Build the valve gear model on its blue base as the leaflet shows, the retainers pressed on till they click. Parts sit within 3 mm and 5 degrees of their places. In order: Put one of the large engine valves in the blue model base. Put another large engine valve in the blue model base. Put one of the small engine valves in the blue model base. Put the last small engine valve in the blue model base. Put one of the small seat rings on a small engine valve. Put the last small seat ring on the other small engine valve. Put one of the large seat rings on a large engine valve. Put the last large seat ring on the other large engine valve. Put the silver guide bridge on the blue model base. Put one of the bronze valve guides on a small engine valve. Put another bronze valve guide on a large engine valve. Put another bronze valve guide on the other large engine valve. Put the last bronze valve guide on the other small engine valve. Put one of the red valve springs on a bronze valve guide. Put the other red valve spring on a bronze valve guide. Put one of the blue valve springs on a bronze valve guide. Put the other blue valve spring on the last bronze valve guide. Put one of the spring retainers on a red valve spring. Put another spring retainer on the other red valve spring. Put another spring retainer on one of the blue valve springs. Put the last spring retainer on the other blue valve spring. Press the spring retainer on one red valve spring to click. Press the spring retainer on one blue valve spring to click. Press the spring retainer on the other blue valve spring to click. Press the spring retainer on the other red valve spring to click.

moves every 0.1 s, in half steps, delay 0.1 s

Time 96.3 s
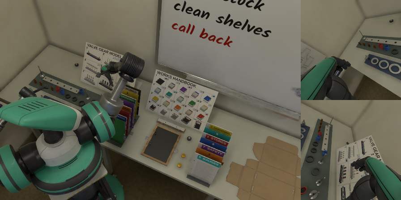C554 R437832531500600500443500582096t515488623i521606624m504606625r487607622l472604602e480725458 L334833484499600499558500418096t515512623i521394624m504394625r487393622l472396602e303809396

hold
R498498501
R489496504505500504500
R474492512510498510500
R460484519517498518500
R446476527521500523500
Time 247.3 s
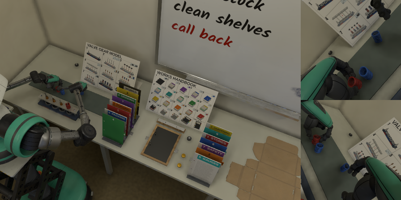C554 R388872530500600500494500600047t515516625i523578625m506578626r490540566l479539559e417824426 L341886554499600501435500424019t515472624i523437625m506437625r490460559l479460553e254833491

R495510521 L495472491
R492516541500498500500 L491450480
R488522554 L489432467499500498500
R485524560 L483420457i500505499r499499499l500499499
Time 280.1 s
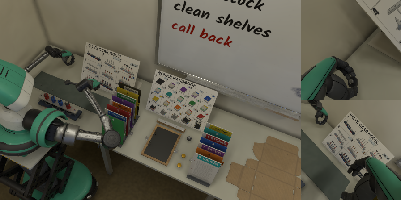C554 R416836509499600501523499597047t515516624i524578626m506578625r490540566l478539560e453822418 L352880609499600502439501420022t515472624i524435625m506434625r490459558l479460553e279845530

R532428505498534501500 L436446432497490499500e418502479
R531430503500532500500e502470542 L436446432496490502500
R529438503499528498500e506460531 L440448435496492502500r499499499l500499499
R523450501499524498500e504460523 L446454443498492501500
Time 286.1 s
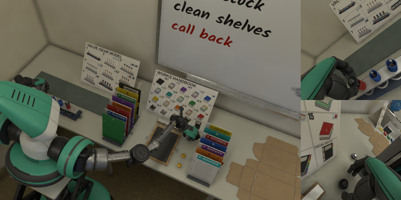C554 R569887459500600500598500481047t515516624i524578626m506578625r490541566l478539560e488827400 L331862527500600497456498410022t516472625i524435626m506434625r490457556l478458551e263843452

hold
hold
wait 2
L497500499501498497500
L498504501
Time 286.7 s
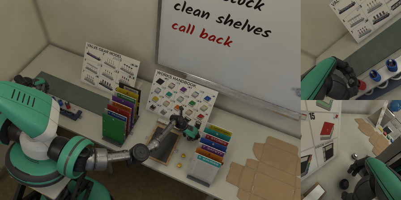C554 R569887459500600500598500481047t515516624i524578626m506578625r490541566l478539560e488828400 L331862527500600497456498410022t516472625i524435626m506434625r490457556l478458551e262843452

L500508500
L500508500
L500510500
L500512500
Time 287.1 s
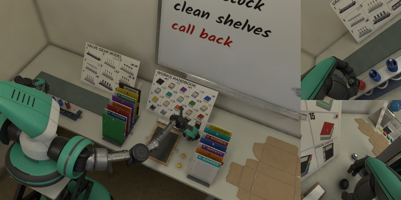C554 R569887459500600500598500481047t515516624i524578626m506578625r490541566l478539560e488828400 L331863527501600498457498410022t516472625i524435626m506434625r490457556l478458551e263844450

L499512498
L499510498
L500510500
L500508500
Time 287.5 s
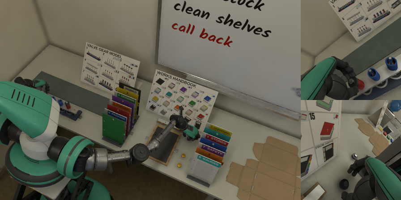C554 R569887459500600500598500481047t515516624i524578626m506578625r490541566l478539560e488828400 L331866527501600498457498410022t516472625i524435626m506434625r490457556l478458551e263845449

L500504500
hold
hold
R500510500t500501500i500498500m500498500 Lt500491497i499505498m500503499
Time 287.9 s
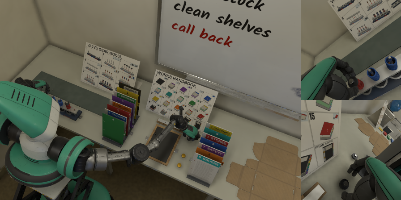C554 R569887459500600500598500481047t515516624i524578626m506578625r490541566l478539560e488828400 L331867527501600498457499410022t516472625i524435626m506434625r490457556l478458551e263845449

R500522500t500505500i500494500m500495500 L500500500t500496499i500502500m500501500
R500528500 Lt500501500i500499500m500499500
R500526500502500499500i500494500m500495500 L500498500m500499500
R499518498t500504500i500494500m500495500 L500490500t500502500i500498500m500498500
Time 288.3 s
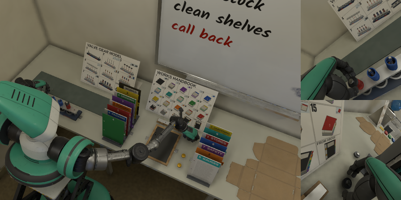C554 R569892459500600500598500481039t515519624i524573626m506574625r490541566l478539560e487829401 L331867527501600498457498410024t515473625i524434626m506433625r490457556l478458551e263845449

R499508498i500494500m500495500 L503478501500502500500t500502500i500497500m500498500
R500504500t500504500i500494500m500495500 L514462504500504500500t500505500i500495500m500496500
Rt500504500i500493500m500495500 L528454510500506500500t500509500i500491500m500490500r500502504l500500503
Rt500504500i500493499m500495500 L548452517501512502500t500509500i500491500r500501504l501502505
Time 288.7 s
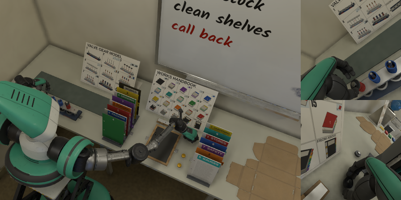C554 R569893459501600501598499481029t515523624i524567626m506568625r490541566l478539560e487830402 L333861528501600498455499411031t515476625i524430626m506430625r490457556l478458551e263843452

Rt500504500i500493499m500495500 L567458523501516502500r500502507l501502506
Rt500501500i499497499m500495500 L576468527500518500500l500501503
Rt500499500i499499500m500495500 L580478529502518499500r500501505l500500502e548496572
Rt500504499i499497499m500499499 L588484532502520499500r500500502l500500502e576534568
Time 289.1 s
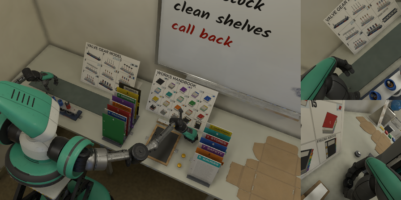C554 R569893459501600501598499481023t515525624i524563626m506563626r490541566l478539560e487830402 L346853533499600498445498416046t515484625i524423626m506422625r490460563l478460557e265832468

Rt501509499i499495499m500498499r500500498l501500498 L598486533502524499500r500500502
Rt501513497i499494498m500498498r500500497 L591486530504522500500
Rt501511498m500497499l501500497 L579488523504518500500
Rt502512497m500495498r500500497 L558492519503514501500l501501501
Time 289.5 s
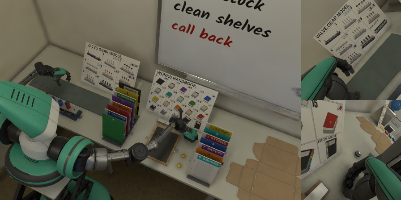C554 R569893459501600501598500481022t514525624i524562625m506563625r490540564l479539558e487829402 L365851539499600499433499426047t515484625i524422626m506422625r490460566l478460558e282838482

Ri499494499r500500497l501500498 L539494513502510499500
Rl501500498 L522496506
Rr500500497l500500498
hold
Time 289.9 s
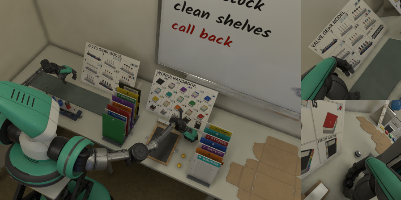C554 R569893459501600501598500481021t515525624i524562626m506562625r490540561l479539555e487829402 L372849542499600500429499430047t515484625i524422626m506422625r490460566l479461559e291839487

Rt501511498m500496499r500501497l500500498
hold
R497496499r500501498l500501498 L498492496500504500500
R495486498499498503500 L496482493500506500500
R486468499501494502500 L491464484500510500500
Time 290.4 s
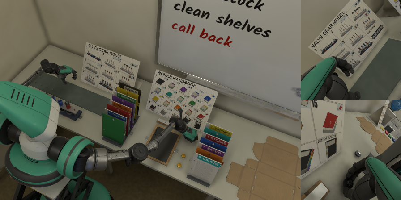C554 R569893459501600501598500481022t515526624i524562626m506562625r490541558l479540553e487829401 L372849541499600500428499431047t515484625i524422626m506422625r490460566l479461559e291839487

R472450499500490500500i499494498r499501499l500501499e519480447 L485448476500516500500
R453436498500484500500 L479430470500522500500
R438428499500478500500 L478414464500528500500
R429424500500476500500 L476408461500530500500
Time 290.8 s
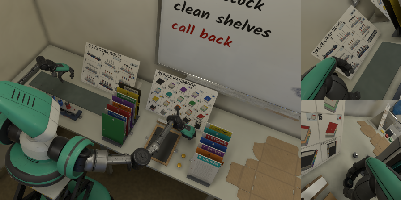C554 R563884459501600501599500489021t515526624i524562626m506562625r490542557l478541552e490826391 L370838537499600501421500439047t515484625i524422626m506422625r490460566l479461559e289836488

R425422500499474503500 L475406459500530500500
R423422501499472503500 L478414464498528501500
R422424499499472503500 L481428469498524501500e497456515
R422424499499472503500 L488448477498518501500e489460508
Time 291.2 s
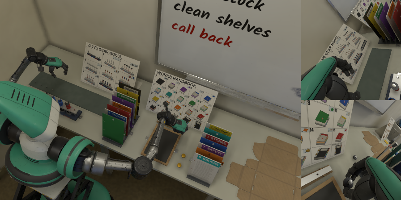C554 R547867460501600501600499508021t515526624i524562626m506562625r490542556l478541551e492819377 L365819529499600501409500458047t515484625i524422626m506422625r490460566l479461559e290828492

R421422502499472503500 L490464485500512500500
R421420502498472501500 L495482491
R423422501500472500500
R423422501501472502500 L500498500
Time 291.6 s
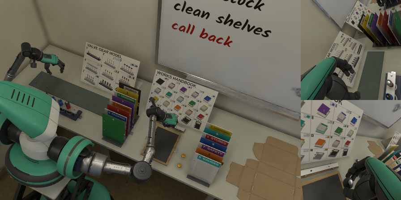C554 R531851460501600500596499528021t515526624i524562626m506562625r490542556l478541551e492812369 L363811525499600501406499467047t515484625i524422626m506422625r490460566l479461559e288822493

R423422501499472503500
R423422501499472503500
R423422501498472501500
R421424502498472501500
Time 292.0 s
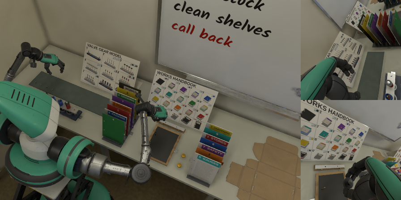C554 R514835461500600501588500547021t515526624i524562626m506562625r490542556l478541551e492808366 L363811525499600501406499467047t515484625i524422626m506422625r490460566l479461559e289822493

R421424502501472502500
R429430500501474502500
R441440500498478501500e505496527
R457456501498484501500
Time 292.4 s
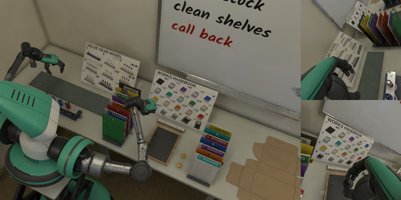C554 R498819461500600501577499563021t515526624i524562626m506562625r490542556l478541551e493807369 L363811525499600501406499467047t515484625i524422626m506422625r490460566l479461559e289822493

R473470501500490500500
R485484501501494502500
hold
R499498498
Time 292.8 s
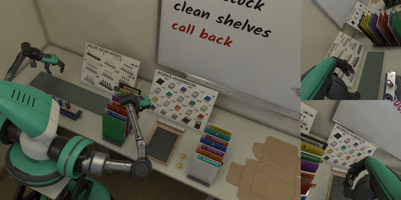C554 R491813461500600500572500570021t515526624i524562626m506562625r490542556l478541551e493806372 L363811525499600501406499467047t515484625i524422626m506422625r490460566l479461559e289822493

hold
hold
B500498500
B500494500
B500490500
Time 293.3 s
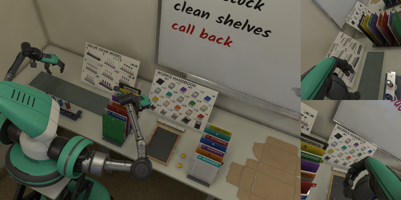C554 R491812461500600500572500570021t515526624i524562626m506562625r490542556l478541551e494806372 L363811525499600501406500467047t515484625i524422626m506422625r490460566l479461559e289823493

B500485500
B500479500
B500474500
B500470500
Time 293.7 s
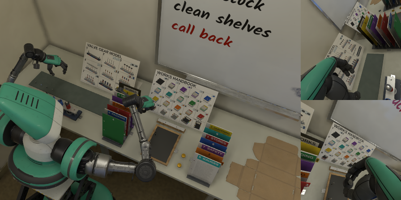C554 R497812459500600500572500570021t515526624i524562626m506562625r490542556l478541551e499806369 L368811522499600501406500467047t515484625i524422626m506422625r490460566l479461559e295823490

B500466500
B500461500
B500457500
B500453500
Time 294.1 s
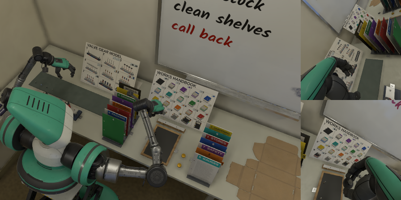C554 R510812452500600500572500570021t515526624i524562626m506562625r490542556l478541551e513806363 L381811516499600501406500467047t515484625i524422626m506422625r490460566l479461559e308823484

B500449500
B500446500
B500444500
B500441500
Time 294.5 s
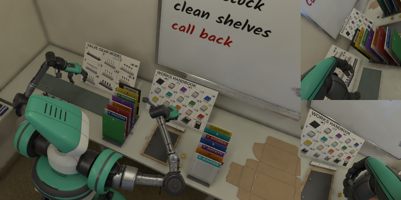C554 R530812443499600500572500570021t515526624i524562626m506562625r490542556l478541551e532806354 L401811507499600501406500467047t515484625i524422626m506422625r490460566l479461559e328823475

B500439500
B500437500
B501436500
B501434500
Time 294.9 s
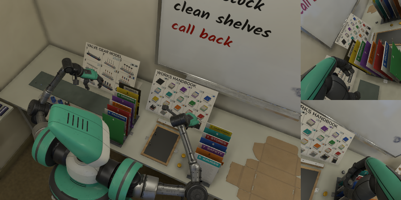C554 R553812432499600500572500570021t515526624i524562626m506562625r490542556l478541551e556806343 L425811495499600501406499467047t515484625i524422626m506422625r490460566l479461559e351823463

B500434500
B500434500
B500434499
B500434500
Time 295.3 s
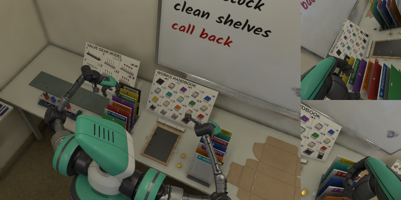C554 R580812419499600500572500570021t515526624i524562626m506562625r490542556l478541551e582806330 L451811483499600501406499467047t515484625i524422626m506422625r490460566l479461559e377823451

B500436500
B500437500
B500438500
B500440500
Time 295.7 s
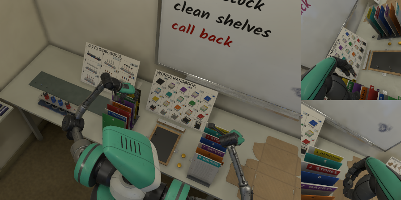C554 R605812407499600501572500570021t515526624i524562626m506562625r490542556l478541551e607806318 L477811471499600501406499467047t515484625i524422626m506422625r490460566l479461559e403823439

B500443500
B500446500
B500450500
B500453500
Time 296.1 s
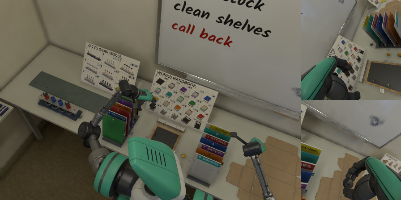C554 R628812396499600501572500570021t515526624i524562626m506562625r490542556l478541551e630806308 L499811460499600501406499467047t515484625i524422626m506422625r490460566l479461559e425823429

B500456500
B500460500
B500465500
B500469500
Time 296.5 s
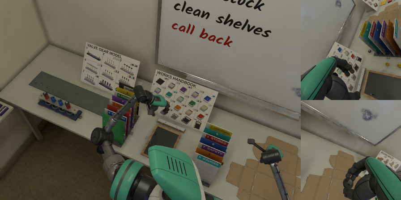C554 R645813388499600501572500570021t515526624i524562626m506562625r490542556l478541551e647806299 L517811452499600501406499467047t515484625i524422626m506422625r490460566l479461559e442823420

B500474500
B500479500
B500484500
B500488500
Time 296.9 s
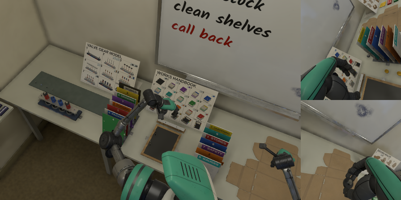C554 R656813383499600501572500570021t515526624i524562626m506562625r490542556l478541551e658806294 L527811447499600501406499467047t515484625i524422626m506422625r490460566l479461559e453822415

B500493500
hold
hold
hold
